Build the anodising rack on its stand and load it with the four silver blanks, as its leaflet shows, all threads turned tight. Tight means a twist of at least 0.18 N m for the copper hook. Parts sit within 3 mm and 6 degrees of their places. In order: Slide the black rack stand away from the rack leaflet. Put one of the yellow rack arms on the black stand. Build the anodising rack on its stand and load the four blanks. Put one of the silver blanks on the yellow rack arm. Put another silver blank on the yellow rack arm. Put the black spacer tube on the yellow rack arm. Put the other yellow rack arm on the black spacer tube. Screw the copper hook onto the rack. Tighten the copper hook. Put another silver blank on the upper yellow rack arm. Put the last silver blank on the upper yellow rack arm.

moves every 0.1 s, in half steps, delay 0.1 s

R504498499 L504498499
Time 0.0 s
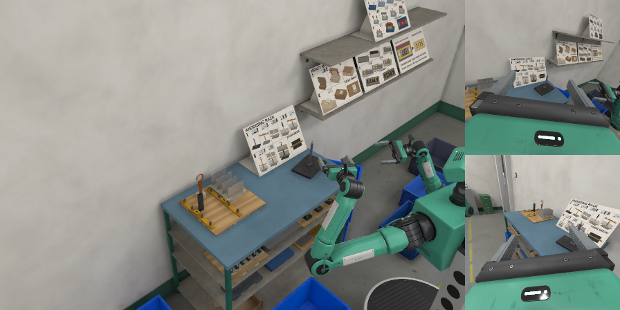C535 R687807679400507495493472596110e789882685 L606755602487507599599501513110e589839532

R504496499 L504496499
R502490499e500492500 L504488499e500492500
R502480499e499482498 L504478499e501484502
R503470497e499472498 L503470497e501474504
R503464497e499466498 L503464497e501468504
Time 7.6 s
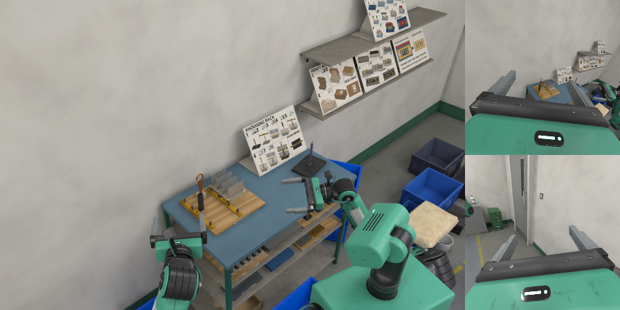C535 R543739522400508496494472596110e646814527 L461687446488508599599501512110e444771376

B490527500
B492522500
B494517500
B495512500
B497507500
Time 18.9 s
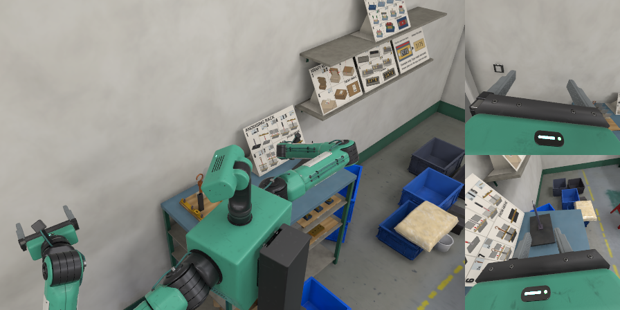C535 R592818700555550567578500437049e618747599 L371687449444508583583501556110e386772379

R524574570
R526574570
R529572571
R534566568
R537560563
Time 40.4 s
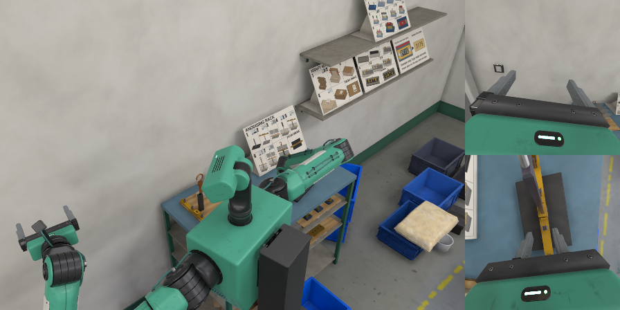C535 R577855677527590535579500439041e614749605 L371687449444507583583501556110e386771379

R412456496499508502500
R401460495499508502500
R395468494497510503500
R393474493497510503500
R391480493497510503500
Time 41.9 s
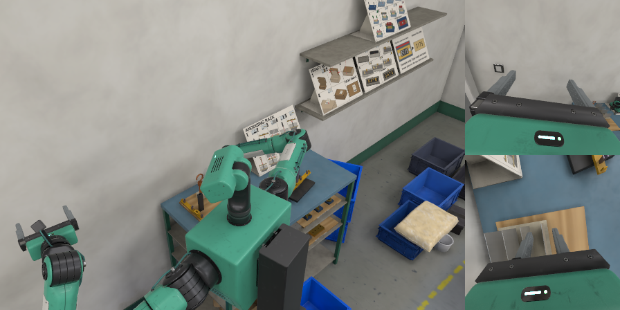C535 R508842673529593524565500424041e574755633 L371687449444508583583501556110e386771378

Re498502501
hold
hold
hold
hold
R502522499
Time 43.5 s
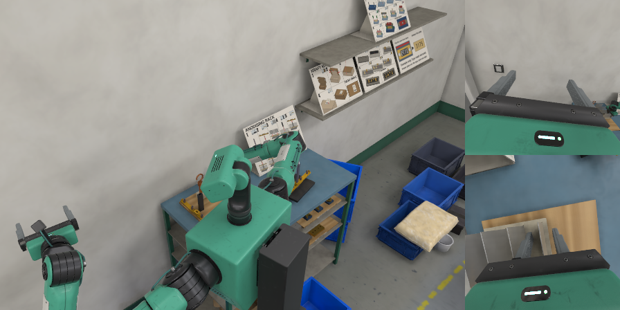C535 R508858673529593524565500424041e568759634 L371687449444508583583501556110e386771379

hold
hold
hold
hold
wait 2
R502476499
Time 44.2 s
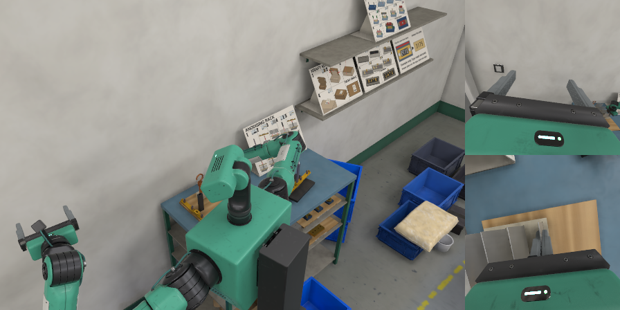C535 R508858673529593524565500424001e568759635 L371687449444508583583501556110e386771379

R504456499
R511456501
R520468505
R545476515500498500500
R569478526500496500500
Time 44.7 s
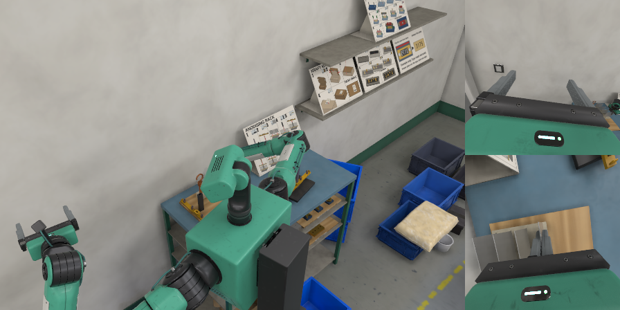C535 R511850674528593525565500424001e573757633 L371687449444508583583501556110e386771379

R592478534500496500500
R603476537500494500500
R607476538500494500500
R605480539502494499500
R606482541502492499500
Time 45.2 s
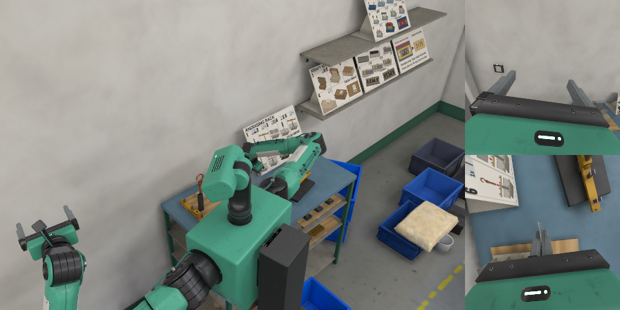C535 R535844684527593526569500428001e590754625 L371687449444507583583501556110e386771379

R608484540500492500500
R607484538500492500500
R607486538502492499500e539498467
R607488538502494499500e536502470
R608490540500494500500e528502474 Le505498495
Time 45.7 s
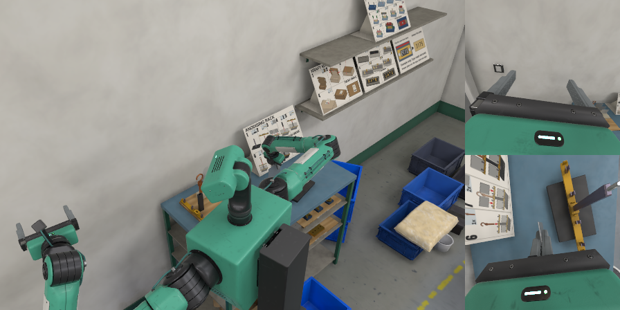C535 R564841695525593528574500433001e603752615 L371687449444508583583501556110e386771378

R607492538500492500500 Le499498504
R605496539502492499500
R605502537
R596502535502496499500
R577504526500496500500
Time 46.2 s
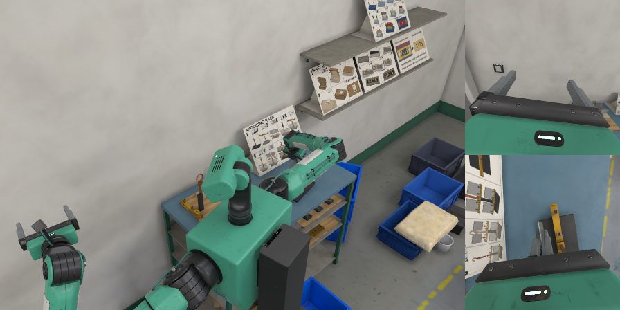C535 R589840705524593529577500437001e609752611 L371687449444508583583501556110e386771379

R552502517
R527500509
R513498503
hold
hold
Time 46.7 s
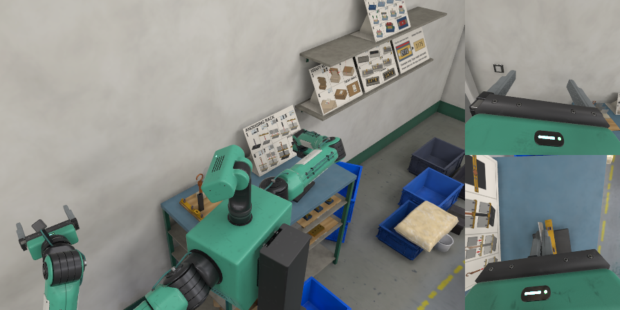C535 R601842710523593530579500438001e608752611 L371687450444508583583501556110e386771378

R501498498
hold
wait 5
R512504489500498500500
R522514480
R520520482
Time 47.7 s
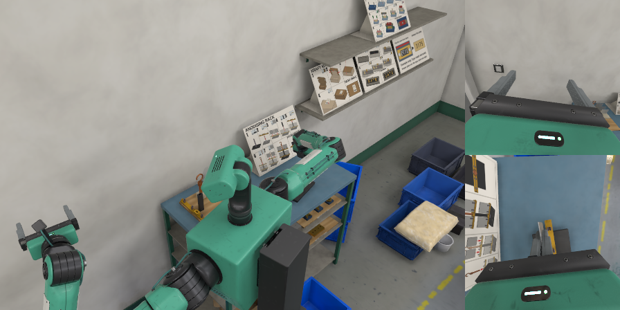C535 R602842710523593530579500439001e608752611 L371687450444508583583501556110e387771378

R506522492
R499522498
R499524498
R501524498
R501522498
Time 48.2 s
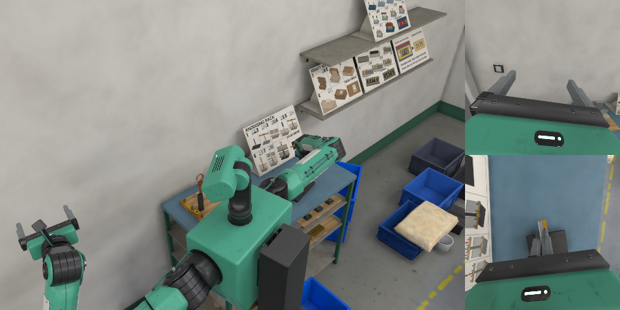C535 R604849708523593530579500439001e607752612 L371687450444508583583501556110e387771378

R502512499
R502504499
R501500498500500500500
hold
hold
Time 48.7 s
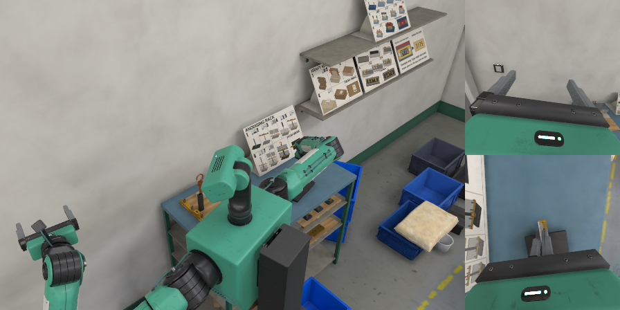C535 R604852708523593529579500439001e606752613 L371687449444508583583501556110e386771379

R502500499500500500532
hold
hold
hold
R499492496
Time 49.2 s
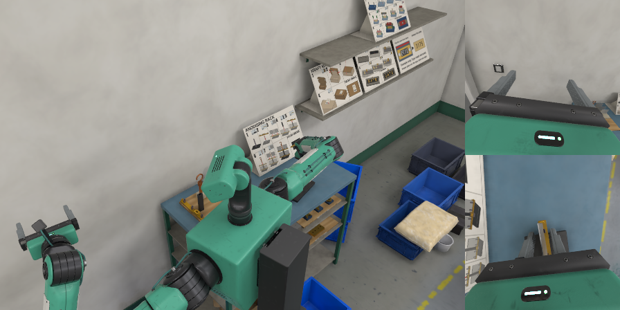C535 R604852708523593529579500439033e605752614 L371687450444508583583501556110e386771378

R498474494
R498454494500500500507e523498477
R497444495e525500475
R492446492e521498478
R477452490e516498483
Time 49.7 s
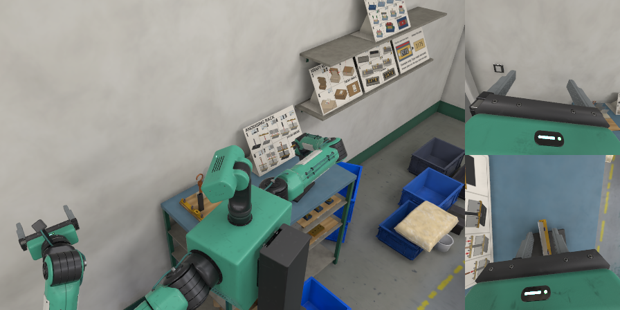C535 R604845707523593529579500439040e609752610 L371687449444508583583501556110e387771378

R457456486500502500500
R431456481500504500500
R413458475500504500500
R402468472500504500500
R398480473500506500500
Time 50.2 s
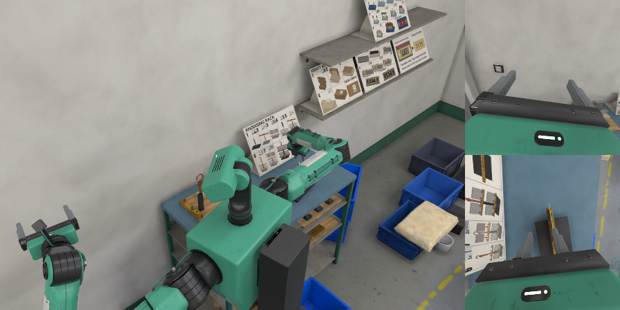C535 R592834704523593529578500438040e612751607 L371687450444508583583501556110e387771378

R394490472500506500500
R394500472500506500500
R395508471499506502500
R395512471499506502500
R395514471500506500500
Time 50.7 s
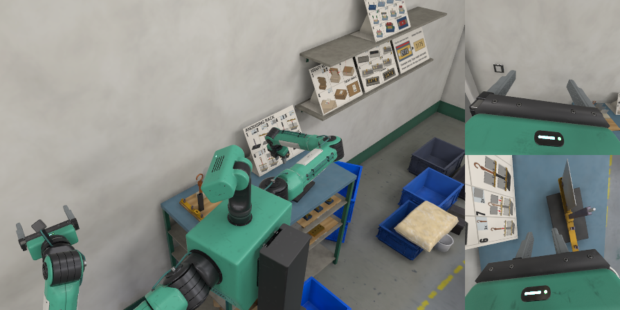C535 R562831696525593528574500433040e606751613 L371687449444508583583501556110e387771378

R395516471500506500500
R395516471500506500500
R395518471500506500500
R395518469501506502500
R397518469499506502500e428508541
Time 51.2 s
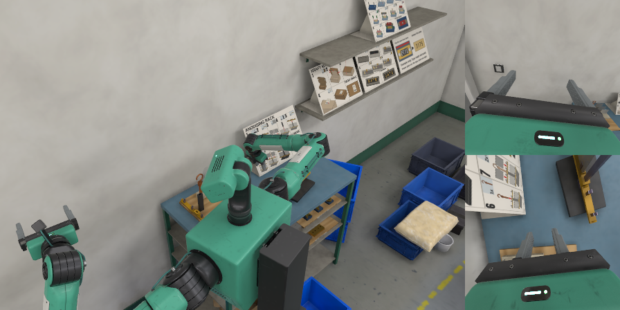C535 R534836688526593526570500429040e592754624 L371687449444508583583501556110e387771378

R397518471498506501500e424508540
R398516473500506500500e419510538
R400514474e418510534
R407510475501504502500
R429506479
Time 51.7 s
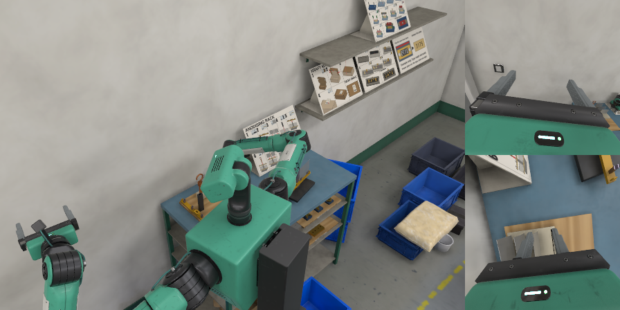C535 R507841681527593525567500426040e572756633 L371687449444508583583501556110e387771378

R455504485
R477502491
R491500496500500500500
R498498499
hold
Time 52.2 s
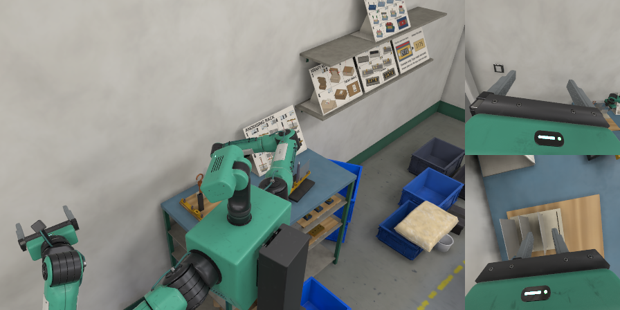C535 R495843678527593524566500424040e563757636 L371687449444508583583501556110e387771378

hold
R498522501
R496546501498502501500
R499560502
R501560502
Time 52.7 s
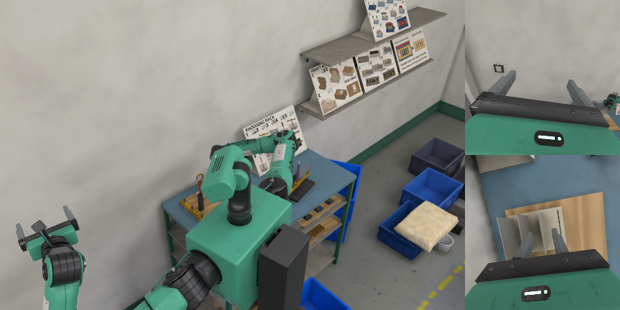C535 R494847678527593524565500424040e560759637 L371687449444508583583501556110e387771378

R502548499
R501530498
R501514498
hold
hold
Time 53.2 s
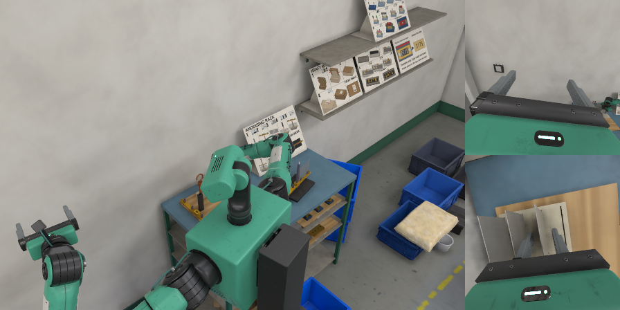C535 R494859678528593523565500424040e557763637 L371687449444508583583501556110e387771378

R501498498500500500460
hold
R500498500
hold
hold
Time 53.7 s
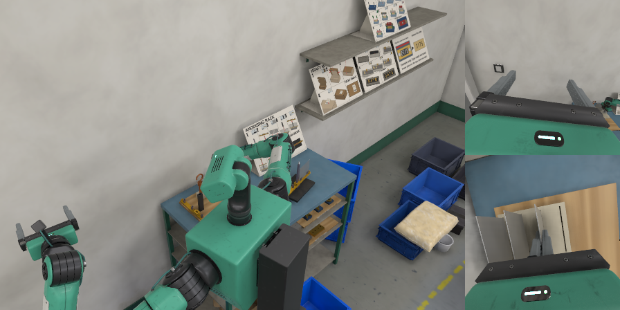C535 R494859678528593523565499424001e557763637 L371687449444508583583501556110e386771378

hold
R501478502
R501458502
R506456500
R514468498e520482497
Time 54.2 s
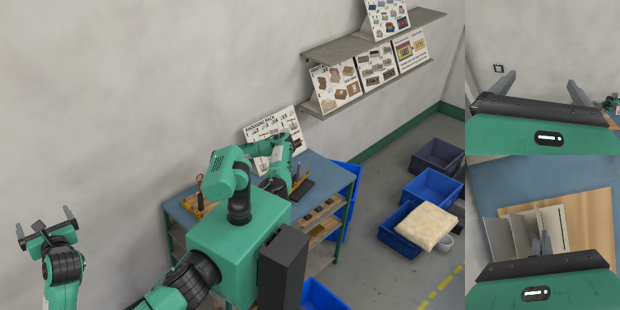C535 R495855678528593522565499424001e558762637 L371687449444508583583501556110e386771378

R539480498502498501500
R561484497502496501500
R587484494501494502500
R601480492500494500500
R608480493500492500500
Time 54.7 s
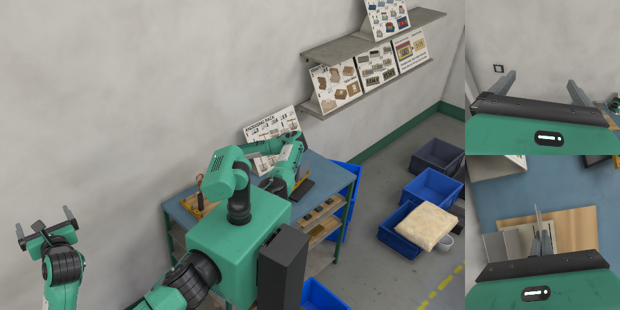C535 R509849677526593525568500426001e571758634 L371687449444508583583501556110e386771379

R605482491500492500500
R607484491500492500500
R607484491499490498500
R608486493499490498500
R606486493500492500500
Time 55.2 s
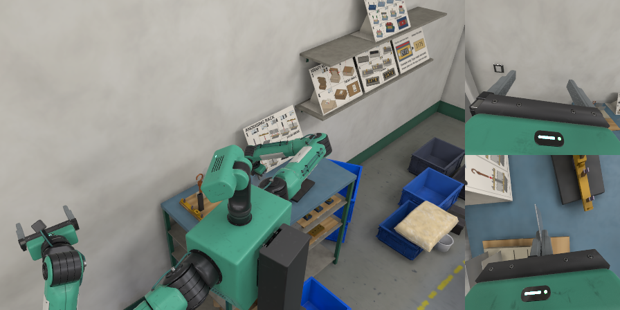C535 R537844676525593527573500432001e595753622 L371687449444508583583501556110e386771378

R608488493500492500500e573486438
R607490491500492500500e566492437
R603494492500492500500
R593494492500494500500
R571496494
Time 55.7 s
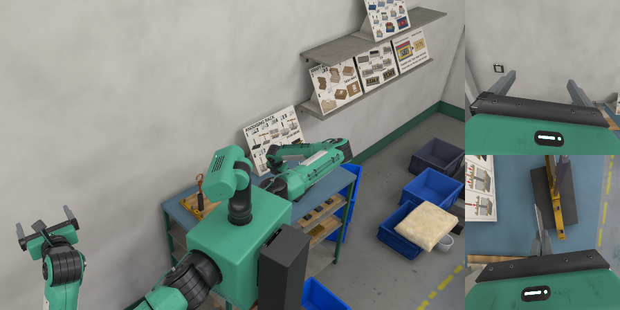C535 R562842675522593528578500437001e614749605 L371687449444508583583501556110e386771379

R547496496500498500500
R526498497
R514498498
hold
hold
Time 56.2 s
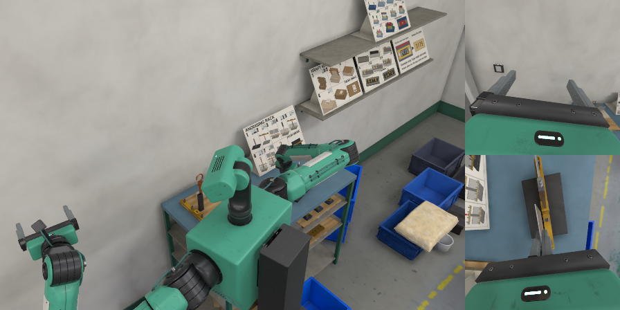C535 R574842674522593528579500439001e619747599 L371687449444508583583501556110e386771379

hold
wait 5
R507508488
R514518482
R514522484
R506522492
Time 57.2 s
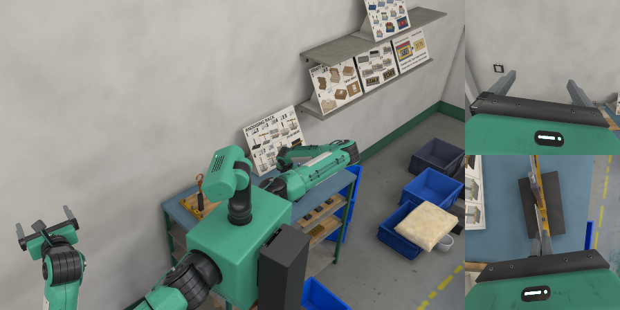C535 R575844672522593528579500439001e619747598 L371687449444508583583501556110e386771379

R503524497e496508507
R500524500502500499500
R500524500
R501522498
R501512498500500500500
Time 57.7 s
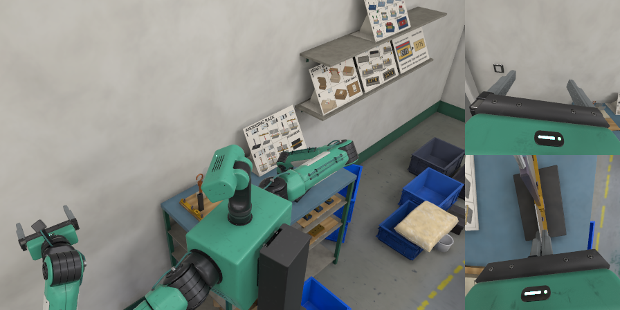C535 R576851672522593529579500439001e618748600 L371687449444508583583501556110e386771379

hold
hold
hold
R502502499498500501532
hold
hold
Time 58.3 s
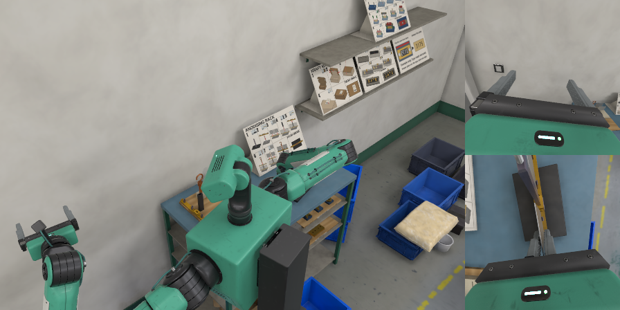C535 R576852672523593529579500439019e617748601 L371687449444508583583501556110e386772379

hold
R499486496
R498462494
R498448494500500500517
R498446492e518500475
